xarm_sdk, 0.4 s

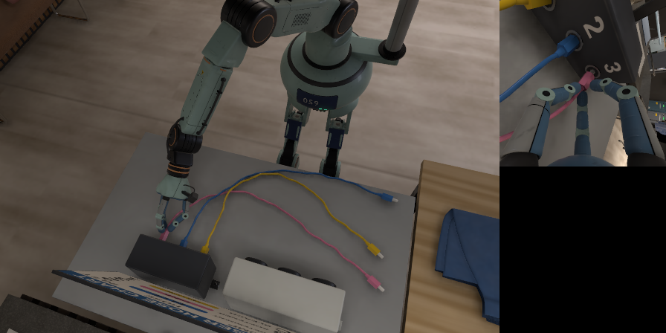R 681 -299 909, 79 -4 -61, 25 -88 39, 12, tips 0 -12 147, 19 11 146, -8 4 148. Base. Camera 966 104 1864, -48 -21 -85, -30 95 -7
arm.set_servo_cartesian([681.1, -298.7, 908.9, 147.1, -43.8, 40.0])
arm.set_gripper_position(74)
arm.move_thumb(0.0, -12.0, 146.7)
arm.move_index(18.6, 10.6, 146.2)
arm.move_middle(-8.4, 3.9, 147.9)
base.move(0.0, 0.0, 0.0)

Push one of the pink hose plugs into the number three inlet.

arm.set_servo_cartesian([687.9, -296.9, 911.6, 148.7, -42.2, 37.6])
arm.set_gripper_position(0)
arm.move_thumb(0.0, 1.4, 139.5)
arm.move_index(18.8, 9.7, 146.1)
arm.move_middle(4.3, -12.9, 136.3)
base.move(0.1, 0.0, 0.0)
